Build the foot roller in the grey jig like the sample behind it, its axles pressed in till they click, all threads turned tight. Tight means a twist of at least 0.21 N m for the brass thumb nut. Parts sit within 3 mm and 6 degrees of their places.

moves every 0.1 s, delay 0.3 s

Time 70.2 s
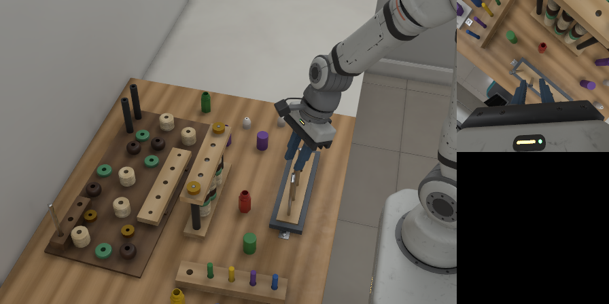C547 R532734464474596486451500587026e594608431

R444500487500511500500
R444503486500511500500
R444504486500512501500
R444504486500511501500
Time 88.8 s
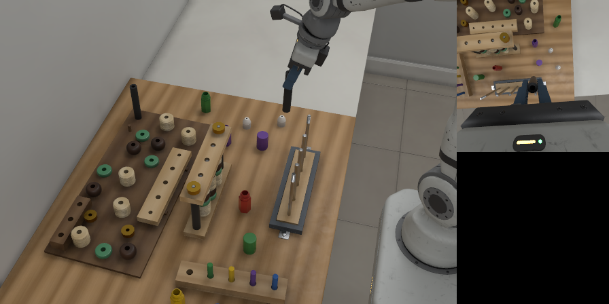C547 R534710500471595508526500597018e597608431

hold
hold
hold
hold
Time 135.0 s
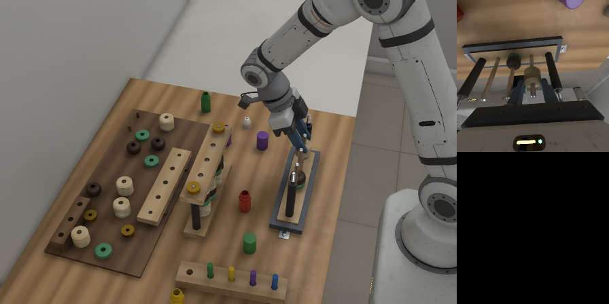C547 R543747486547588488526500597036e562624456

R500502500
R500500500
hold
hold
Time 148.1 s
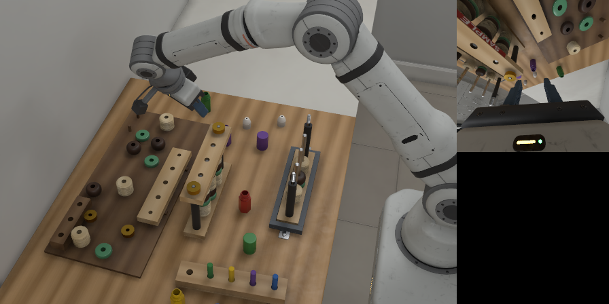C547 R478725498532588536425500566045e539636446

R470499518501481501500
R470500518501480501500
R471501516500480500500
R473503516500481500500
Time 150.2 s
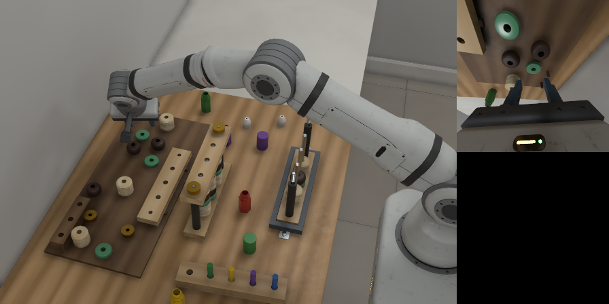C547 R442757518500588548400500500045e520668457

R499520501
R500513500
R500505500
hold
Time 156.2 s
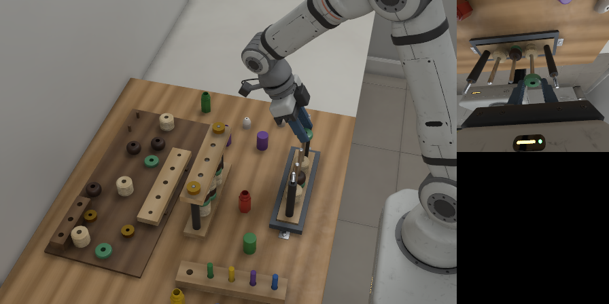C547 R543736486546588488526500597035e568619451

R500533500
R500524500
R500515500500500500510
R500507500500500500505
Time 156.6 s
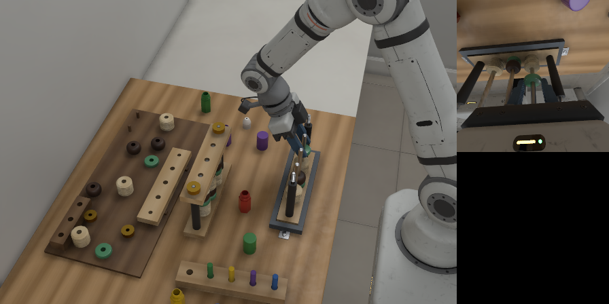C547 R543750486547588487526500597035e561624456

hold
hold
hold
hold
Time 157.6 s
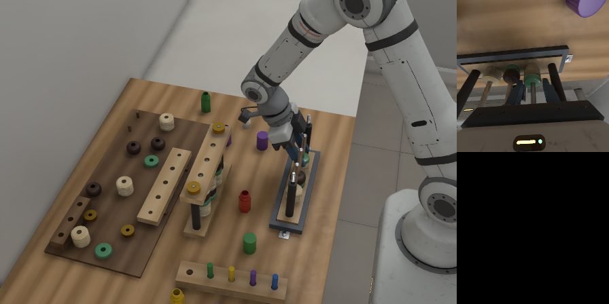C547 R543756486546588487526500597040e557628459

R491455502
R484451503
R473456502500501500500
R464464498500503500505
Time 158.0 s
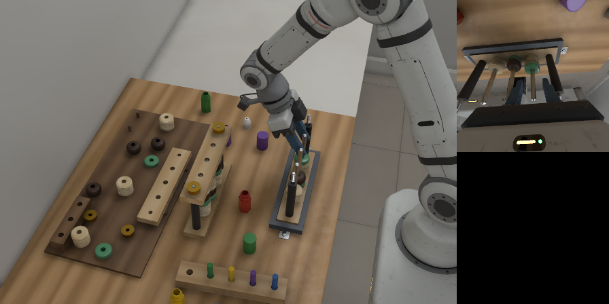C547 R542744486546588488526500597040e562624455

R456478488500508499500
R452490478500512499500
R450498472499513500500
R451500471499514500500
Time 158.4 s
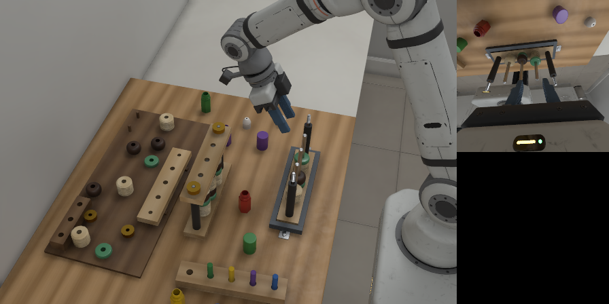C547 R530726486545588487529500596040e565620450

R451500471500514500500
R450500470500514500500
R450500470500514500500
R451501471500514500500
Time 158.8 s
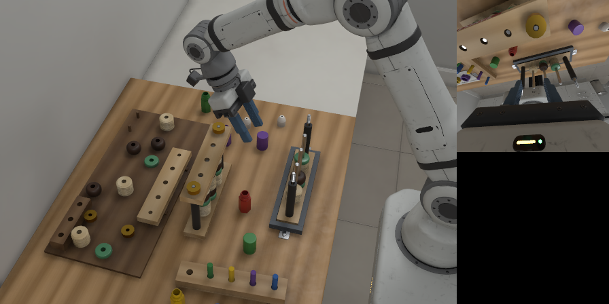C547 R509725474543588478547500588045e556625449

R451501471500514501500
R450501471500514501500
R450500471499514500500
R450500471499514500500
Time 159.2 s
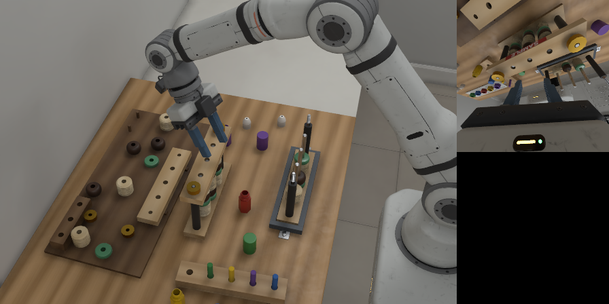C547 R489725462538588470563499578045e545631447

R450500471500514500500
R450500471500514501500
R450501471500514501500
R450502472500514500500
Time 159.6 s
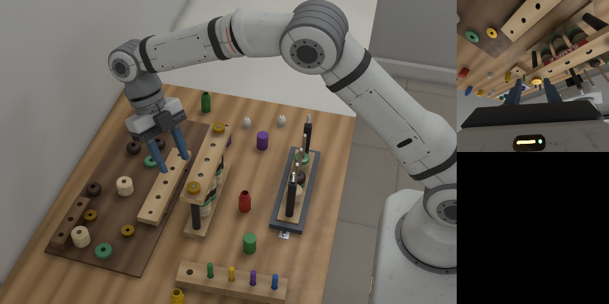C547 R468725450531588463577499564045e534640444

R451504472500514500500
R453510474500514501500
R461520478500511501500
R470531483500507500500
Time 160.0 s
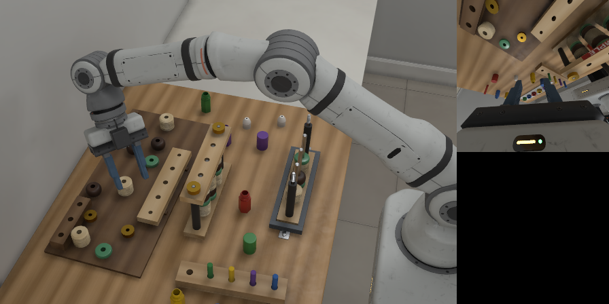C547 R447725437524588458588499548045e524652441

R480543489499504500500
R488551494
R493549497
R495543497
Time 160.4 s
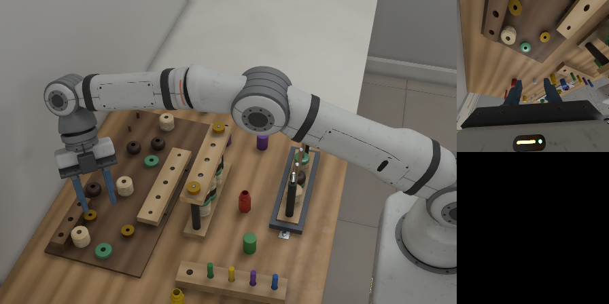C547 R433734429518588456593499536045e514669438

R497531498
R499519499
R499507500
R500503500
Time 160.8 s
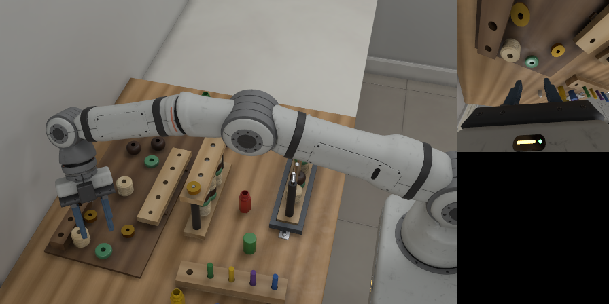C547 R429755427517587455594500535045e509684437

hold
hold
hold
hold
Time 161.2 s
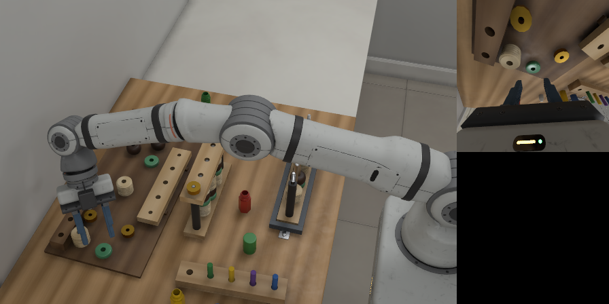C547 R429757427517588455594500535045e509685438

R501504500
R501509499
R502518498
R502523498
R502521499
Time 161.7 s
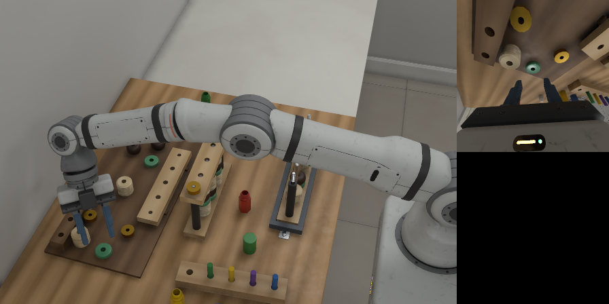C547 R429758427517588455594500535045e509685438

R501514500
R500506500
R500501500
hold
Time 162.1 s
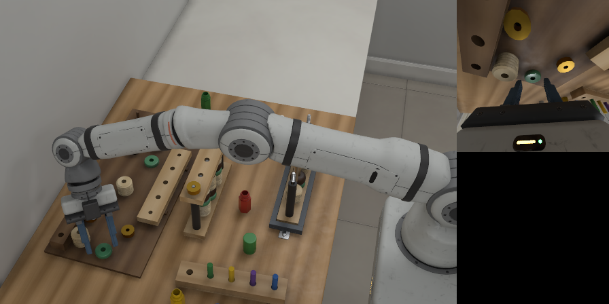C547 R430766426517588455594500535045e508688437

R500500500500500500460
R500500500500500500460
R500500500500500500460
R500499500500500500464
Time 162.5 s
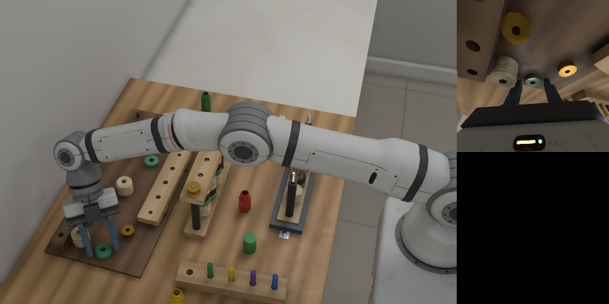C547 R430767426517588455594500535045e508689437

hold
hold
hold
R501494500
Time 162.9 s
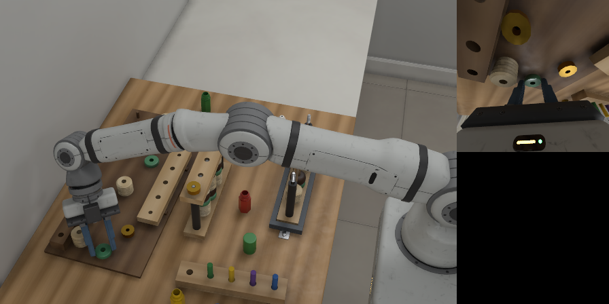C547 R430768426517588455594500535034e508689437

R501487500
R501473500500499501500
R503463501500497500500
R508453502500496500500
R514450504500496500500
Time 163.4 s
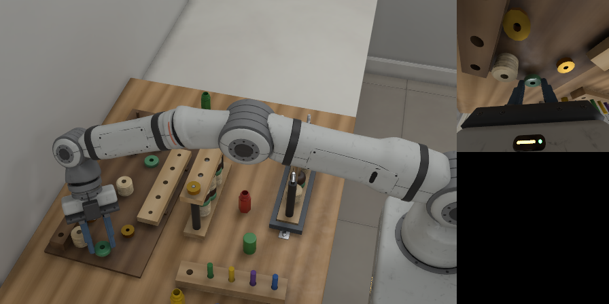C547 R430764426517588455594500535034e508687437

R521449507500495500500
R528453510500494500500
R535460513500489499500
R542467515500484499500
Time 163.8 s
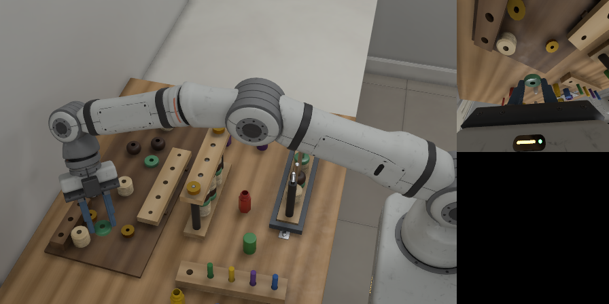C547 R434745428519588456592501540034e512675437

R548476517500482500500
R552483519500483500500
R554490520500484500500
R554495520500484499500
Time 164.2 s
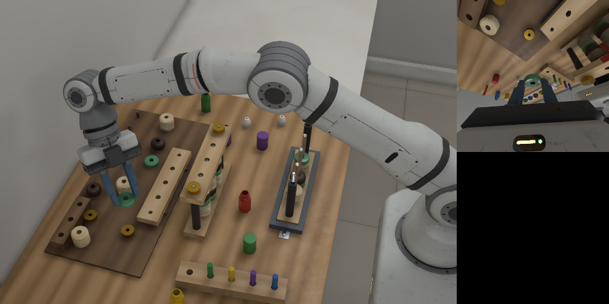C547 R452728434527588461582501558034e524651438

R554499520501485499500
R554500520501486499500
R554501520500486500500
R554501520500485500500
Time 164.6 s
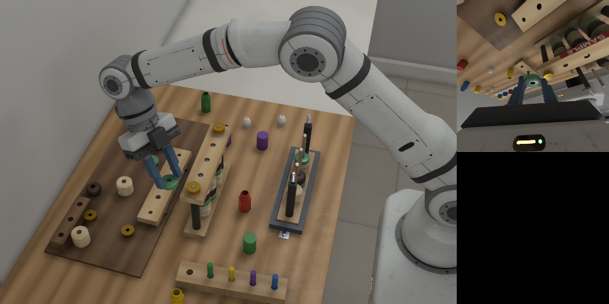C547 R471725441535588467569501573034e533640439

R554501520500485500500
R553500520500486500500
R553501521500486499500
R553502520501486499500
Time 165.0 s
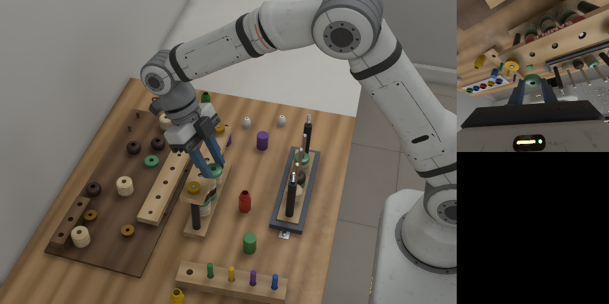C547 R494726450540588474553501585034e546629439

R553505519501486500500
R551507516500487500500
R546511513500492500500
R538514509
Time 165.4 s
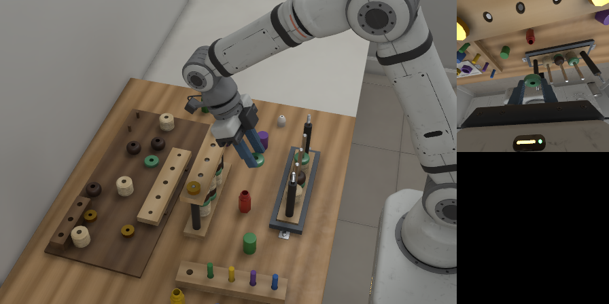C547 R516726458545588483535500594034e558621439

R527513505
R517508502
R507504501
R502501500
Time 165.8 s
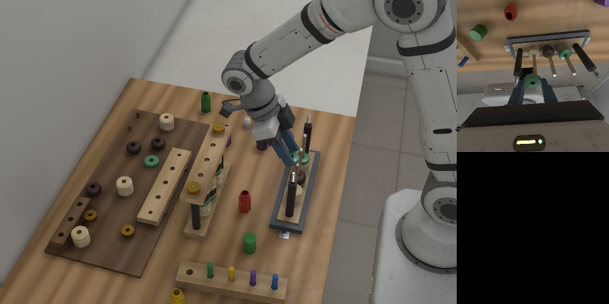C547 R534731463546588487526500597034e568616439

R500500500
hold
R500500500
R499504500
R498508501
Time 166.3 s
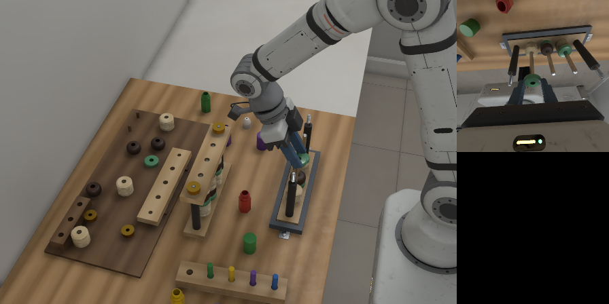C547 R537733463546588487526500597034e569616439

R498512501
R499516500
R501526500
R501534500
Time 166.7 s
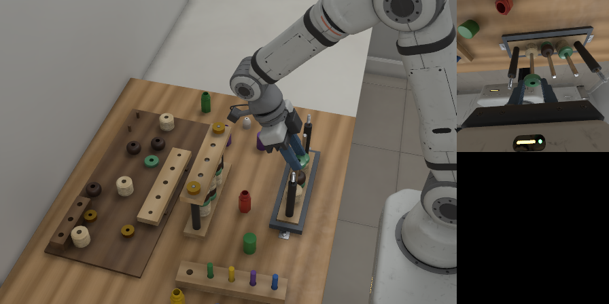C547 R536735463546588487526500597034e568616440

R500537500
R500533500
R500524500
R500515500500500500510
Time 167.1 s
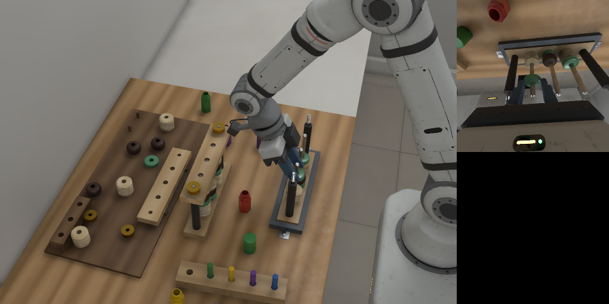C547 R536747463546588487526500597034e561620444

R500507500500500500506
hold
hold
hold
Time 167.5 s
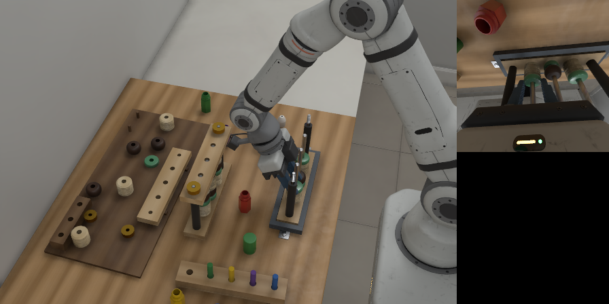C547 R536756463547588487526500597035e554625447

hold
R500493500
R500485500
R499472500
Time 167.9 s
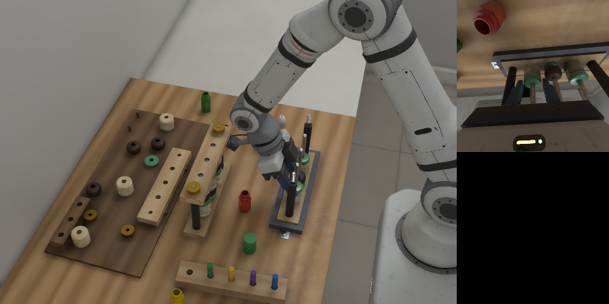C547 R536756463546588487526500597040e553626448

R496461501
R489453503
R483451505500499500500
R472457510500497500500
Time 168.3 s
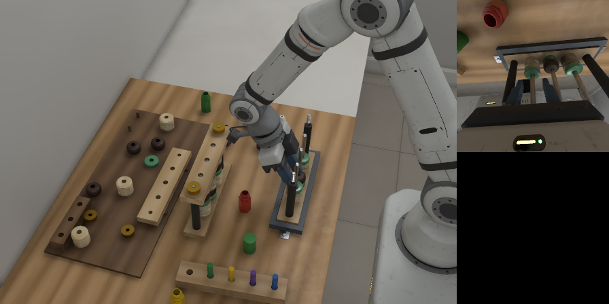C547 R536748463546588487526500597040e557623445

R463467515500494499505
R456481522500489499500
R453492527500484500500
R452498529500481500500
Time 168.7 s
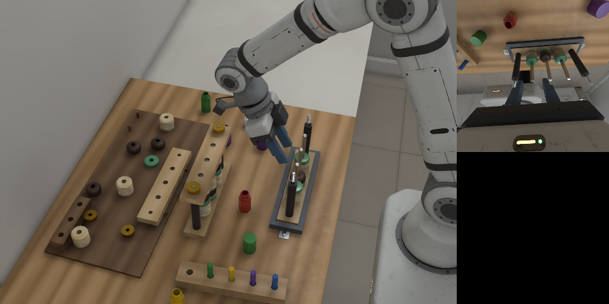C547 R527729466546588489523500597040e565618441

R451499530500480500500
R450500530500480500500
R451500530500480500500
R451501530500480501500
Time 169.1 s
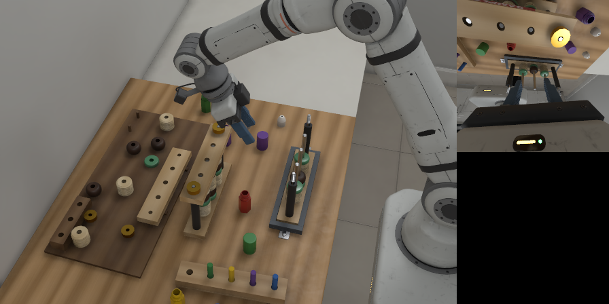C547 R508725477548588500500500600045e554624444

R450501530500480501500
R450500531500480500500
R450501530501480500500
R451503529501480501500
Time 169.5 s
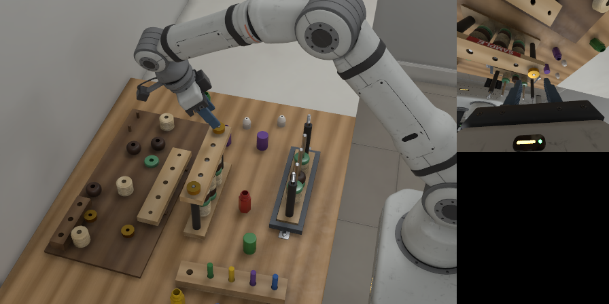C547 R487725490546588513473501596045e541635448

R454507527500480501500
R461518524500484501500
R469529519501489500500
R478542513501494500500
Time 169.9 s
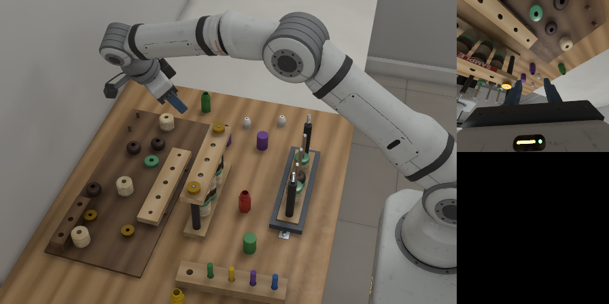C547 R467725501541588525447500585045e528651452

R486551508
R492552505500499501500
R495546503
R497533502
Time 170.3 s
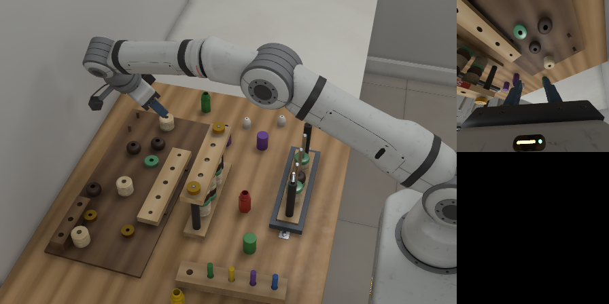C547 R455738508537587531436500577045e519669455

R498521501
R499509501
hold
hold
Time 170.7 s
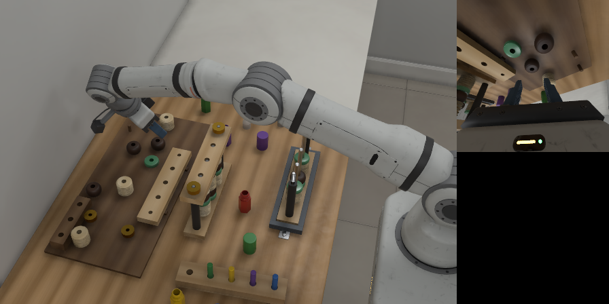C547 R453755510537588531435500576045e515681457

hold
R501504499
R501510499
R502518499
R502523500
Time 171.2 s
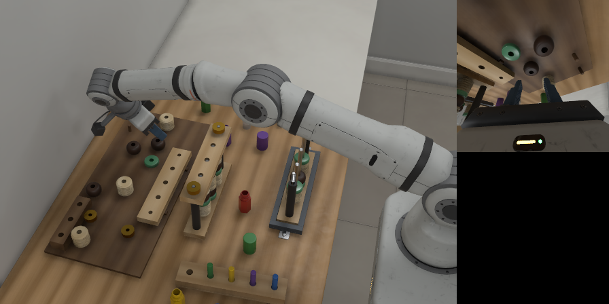C547 R453757510536588531435500576045e515683457

R501521500
R500514500
R500506500
hold
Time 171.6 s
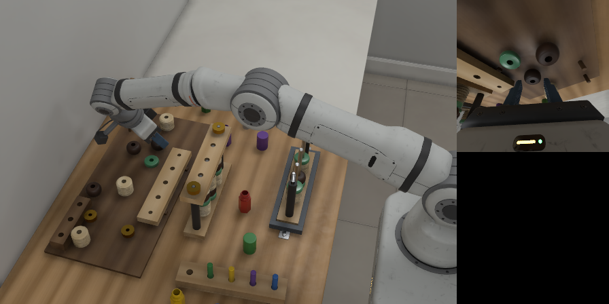C547 R453766509537588531435500576045e514686457

R500500500
R500500500500500500460
R500500500500500500460
R500500500500500500460
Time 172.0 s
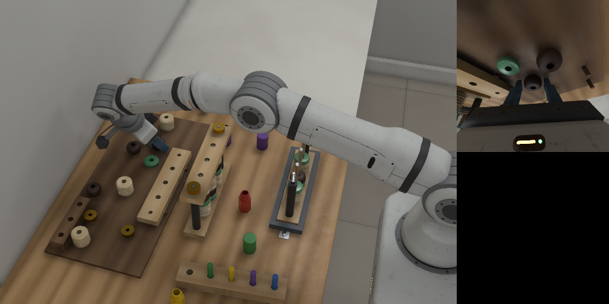C547 R453767510536588531435500576045e514687458

hold
R500500500500500500464
hold
hold
